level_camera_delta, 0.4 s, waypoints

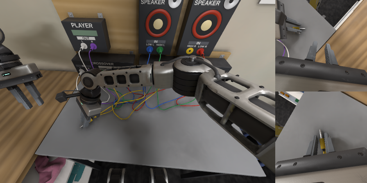R -222 420 198, -37 88 -31, -64 0 77, 20. L -347 295 204, 19 90 -39, -90 1 -43, 23. Base. Head 0 49. Camera 1243, 0 75 66, 100 0 0

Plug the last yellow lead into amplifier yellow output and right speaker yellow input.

R512507510501501499500 L500500500 B500500500
